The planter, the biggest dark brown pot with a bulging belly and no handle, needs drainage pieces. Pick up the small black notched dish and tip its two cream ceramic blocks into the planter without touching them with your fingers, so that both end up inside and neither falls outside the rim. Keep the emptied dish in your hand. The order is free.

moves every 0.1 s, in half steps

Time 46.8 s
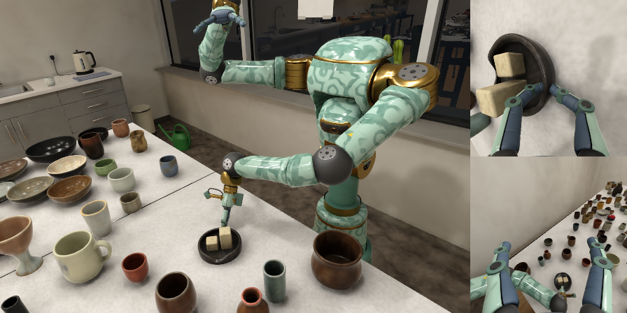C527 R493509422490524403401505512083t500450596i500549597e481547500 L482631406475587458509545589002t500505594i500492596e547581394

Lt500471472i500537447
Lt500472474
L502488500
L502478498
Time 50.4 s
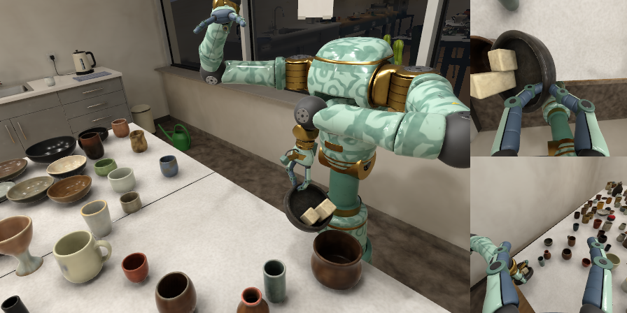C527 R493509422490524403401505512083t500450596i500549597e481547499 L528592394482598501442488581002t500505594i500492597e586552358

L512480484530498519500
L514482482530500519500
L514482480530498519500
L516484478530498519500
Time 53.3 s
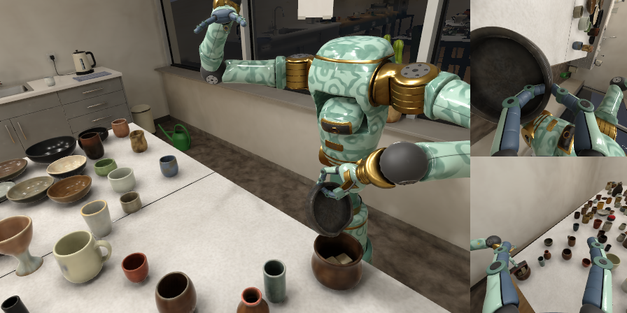C527 R493509422490524404401505512083t500450596i500549597e481547500 L538584380444562555458421545001t500505595i500493593e625558361

L500486520468488481500
L500490522468490481500
L499494526468490479500
L499498530468488479500
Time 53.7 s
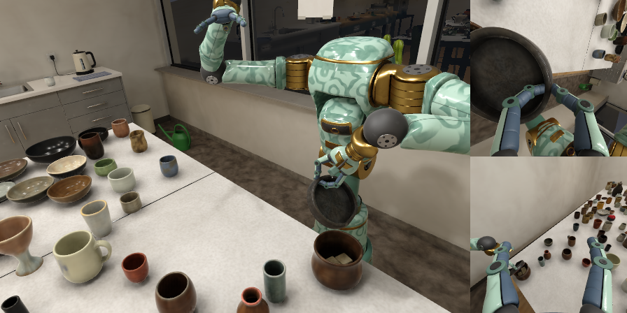C527 R493509422490524404401505512083t500450596i500549597e481547499 L538583384450578537446438556001t500505595i500493593e622555360

L499504532468488479500
L499506532468488481500t500471474i500536451
L499508532468488481500
L499512532468488481500
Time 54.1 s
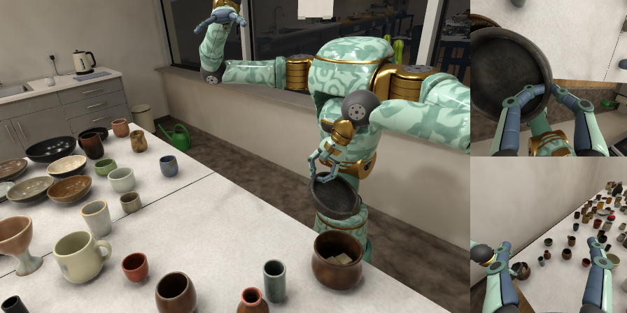C527 R493509422490524404401505512083t500450596i500549597e481547500 L537585391461591510432464563001t500505595i500493593e611553357

L499516532468488481500
L499520532468488479500
L499522532468488479500
L499524532468488479500
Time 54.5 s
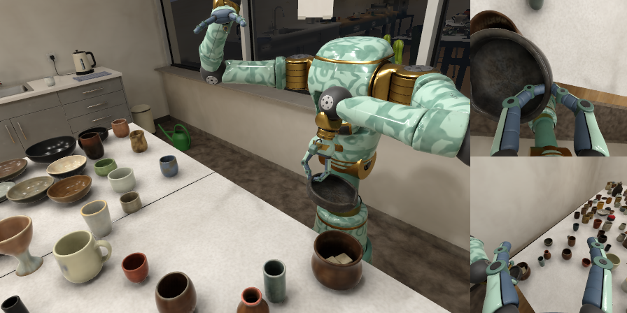C527 R493509422490524404401505512083t500450596i500549597e481547500 L537590397475596486423489563001t500505595i500493593e593552357

L499526532468490481500
L499528530470490481500e410486524
L502526522476490484500t500471473i500536452e428474525
L502518514482492488500e448476523
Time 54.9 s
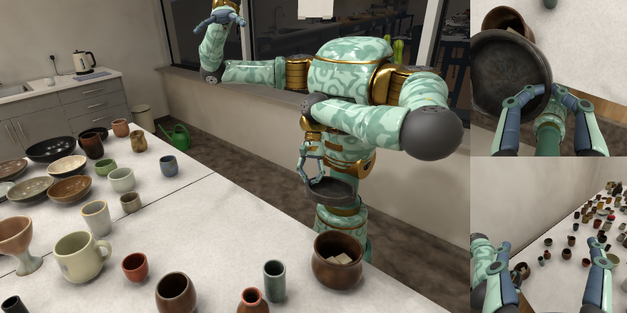C527 R493509422490524403401505512083t500450596i500549597e481547500 L537596402488593465418511557001t500505595i500493593e575550362

L504508508490496494500e472486513
L504502504496500498500
hold
hold
hold
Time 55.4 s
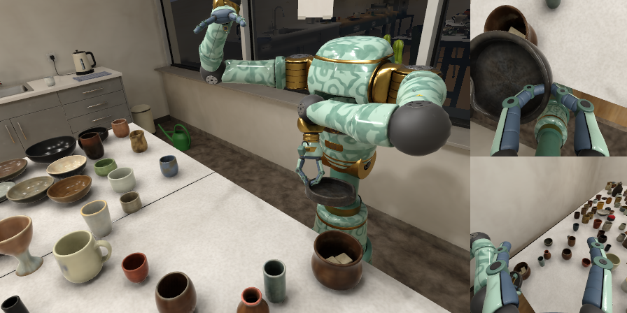C527 R493509422490524403401505512083t500450596i500549597e481547500 L537597402490592463418514556001t500505595i500493593e571548364

hold
L504498498
hold
Lt500471473i500537453
hold
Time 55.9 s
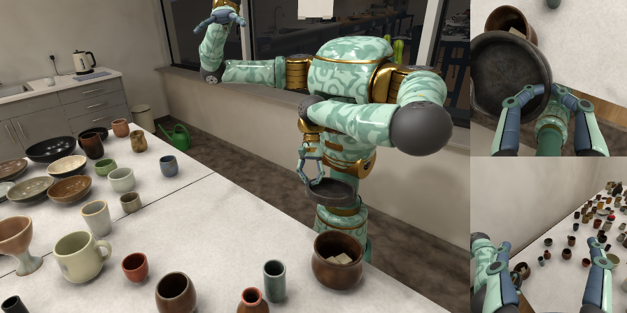C527 R493509422490524403401505512083t500450596i500549597e481547500 L537597402490592463418514556001t500505595i500493594e571548364

hold
hold
hold
Lt500473475i500538450
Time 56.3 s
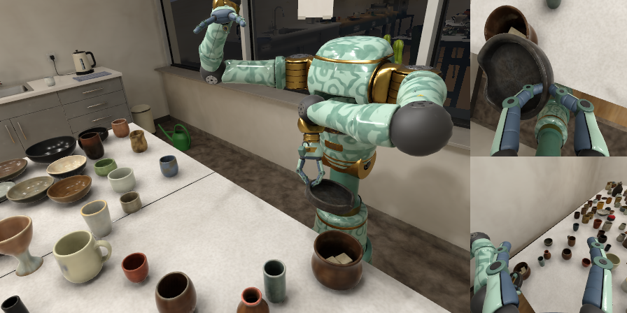C527 R493509422490524403401505512083t500450596i500549597e481547500 L537597402490592463418514556001t500504594i500492595e571548364

Li500538448
hold
hold
hold
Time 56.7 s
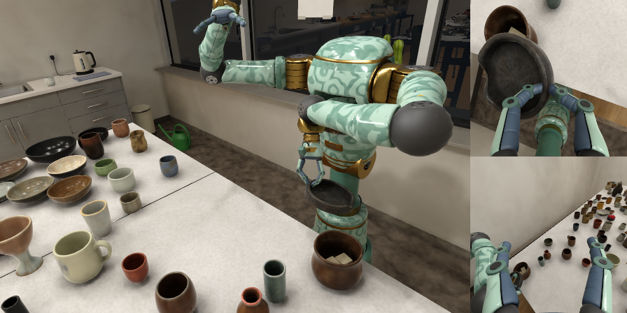C527 R493509422490524403401505512083t500450596i500549597e481547500 L537597402490592463418514556001t500504594i500491595e571548364

hold
hold
hold
hold
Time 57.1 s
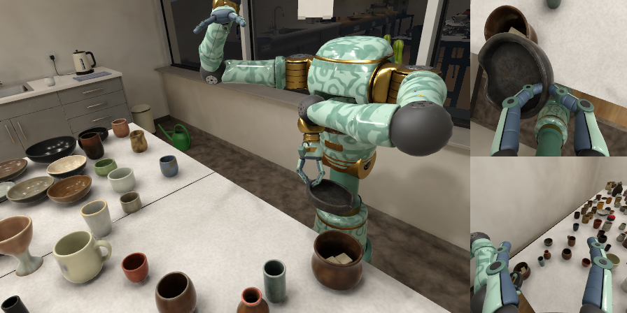C527 R493509422490524403401505512083t500450596i500549597e481547500 L537597402490592463418514556001t500504594i500491595e571548364

hold
hold
hold
hold
hold
hold
Lt500474476i500538447
hold
hold
hold
hold
hold
hold
hold
hold
hold
hold
hold
hold
Lt500474477
hold
hold
hold
hold
hold
hold
hold
hold
hold
hold
Lt500474478i500537446
hold
hold
hold
hold
hold
hold
hold
hold
hold
hold
hold
hold
hold
hold
hold
hold
hold
hold
hold
hold
hold
hold
hold
hold
hold
hold
hold
hold
hold
hold
hold
Lt500474479i500536445
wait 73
Lt500474479i500535444
done
